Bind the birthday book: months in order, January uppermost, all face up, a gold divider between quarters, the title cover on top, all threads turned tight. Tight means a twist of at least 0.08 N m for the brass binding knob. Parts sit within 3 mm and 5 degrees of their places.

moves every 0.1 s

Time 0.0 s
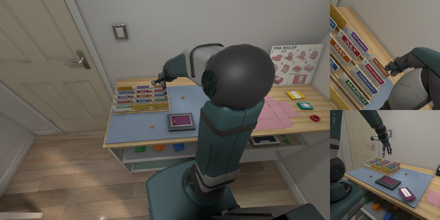C552 R499632392501600500472500596096t515488623i521606624m504606625e530535291 E484552

hold
R500498500
R500494500e500494500
R500487500e500486501
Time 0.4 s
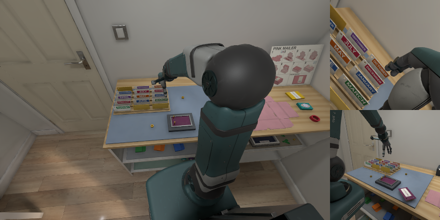C552 R499631392501600500472500596096t515488623i521606624m504606625e531535291 E484552

R500481500e500480501
R500477500e500478499
R500473500e501478497
R500475500e501479498
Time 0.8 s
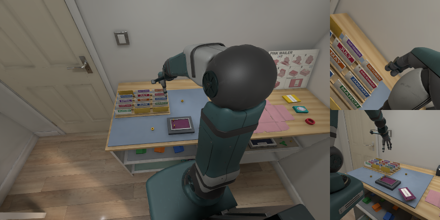C552 R499630392501600500472500596096t515488623i521606624m504606625e531536291 E484552

R500479500e500480500
R500480500e500480500
R500480500e500480500
R500481500e500480501
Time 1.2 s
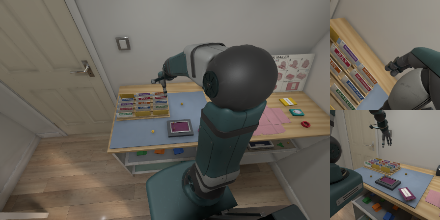C552 R499630392501600500472500596096t515488623i521606624m504606625e531536290 E484552

R500480500e500480500
R500480500e500480500
R501481500e500480500
R501481500e500480501
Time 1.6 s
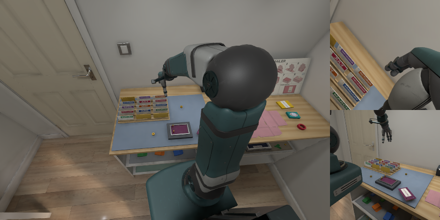C552 R499630392501600500472500596096t515488623i521606624m504606625e531536290 E484552

R500480500e500480500
R500480500e500480500
R500483500e500480501
R500488500e499482504
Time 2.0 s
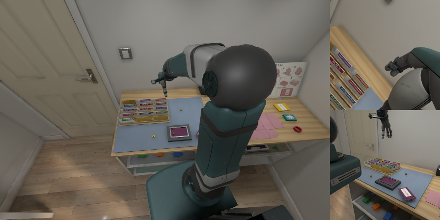C552 R499631392501600500472500596096t515488623i521606624m504606625e531536291 E484552

R500493500e499489503
R500498500
hold
hold
hold
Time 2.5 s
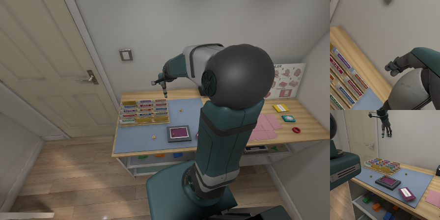C552 R499632392501600500472500596096t515488623i521606624m504606625e530535291 E484552

B499500499
B490500491
B476500478
R502498497 B461501465
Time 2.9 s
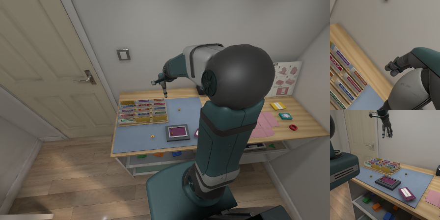C553 R499633391501600500472500596096t515488623i521606624m504606625e531535290 E484552

B451502456
B446502453
R500500500 B448502455
B456502461
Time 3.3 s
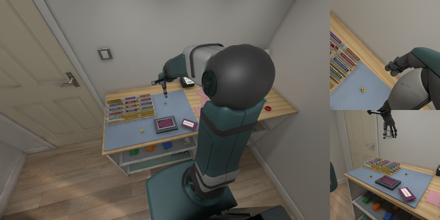C552 R499632392501600500472500596096t515488623i521606624m504606625e530535292 E484552

B468501471
R499501503 B483500486
R498501503 B499500492
R498501502 B513500483
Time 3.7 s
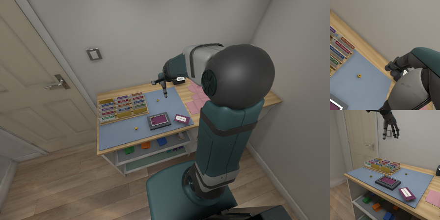C552 R499632392501600501472500596096t515488623i521606624m504606625e530535292 E484552

R500501503 B524500465
B533499449
R501501502 B540498439
B542498436
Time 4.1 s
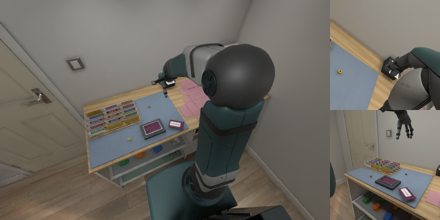C552 R499632392501600501472500596096t515488623i521606624m504606625e530535292 E484552

B540498439
B535498447
B526499460
B515500479
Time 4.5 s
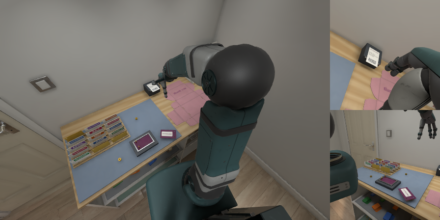C553 R499632391501600500472500596096t515488623i521606624m504606625e530535291 E484552

hold
R500498497
hold
hold
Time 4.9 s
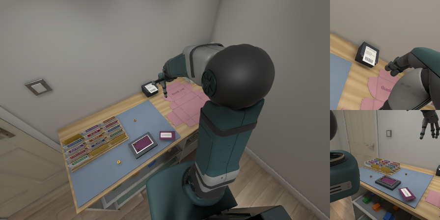C552 R499632392501600500472500596096t515488623i521606624m504606625e530535292 E484552

hold
hold
hold
E507501
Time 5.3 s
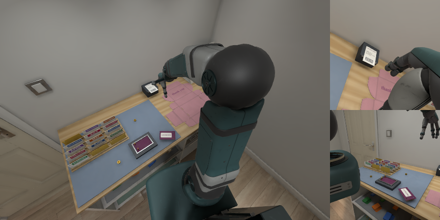C552 R499632392501600500472500596096t515488623i521606624m504606625e530535292 E484552

E529504
E561508
E592512
E613515
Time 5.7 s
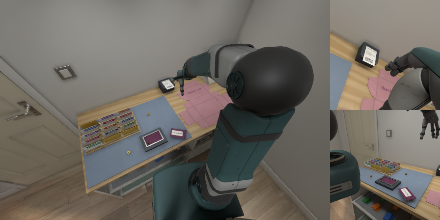C554 R533631389501600500493500600096t515488623i521606624m504606625e543534285 E496553

E618516
E604514
E574510
hold
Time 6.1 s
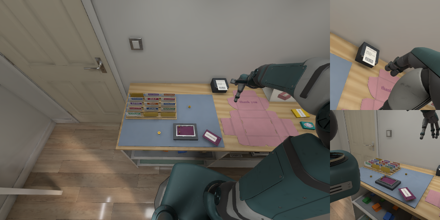C558 R600630360501600500538500592096t515488623i521606624m504606625e563533262 E523557

hold
hold
hold
hold
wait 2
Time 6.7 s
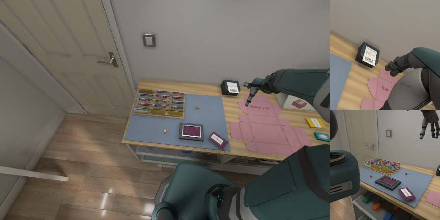C558 R608630354501600500544500590096t515488623i521606624m504606625e564533259 E526557

R493505505500499501500t500503501i500498501m500499500
R484511511501498501500t500510503i500493502m500496501
R474518519501496502500t500505501i500496501m500495500
R467523524502495502500t500505501i500494501m500490500
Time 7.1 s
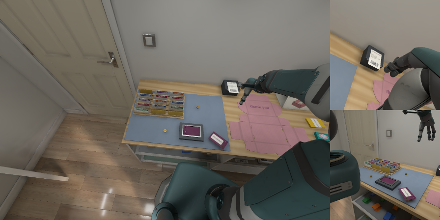C558 R602635359499600500541500591093t515494625i521600626m504603626e565534263 E526557

R463526527502495503500t500502499m500491499
R461526527502495503500t500509500i500490500m500492500
R461526527502495503500t500505501i500498500m500499500
R461526527501495503500t500516501i500491500m500496500
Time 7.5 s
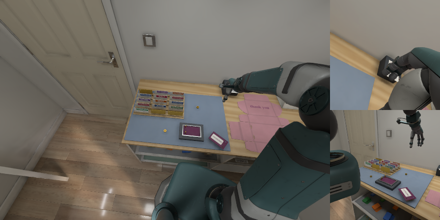C558 R585646370495600503533499594078t515501625i521593626m504594625e564538275 E526557

R460526528501496503500t500507499i500495499m500490500
R460526528502496504500t500506499i500491499m500488500
R460526527502496503500t500504499i500491499m500488500
R461526527502496503500i500496500m500498500
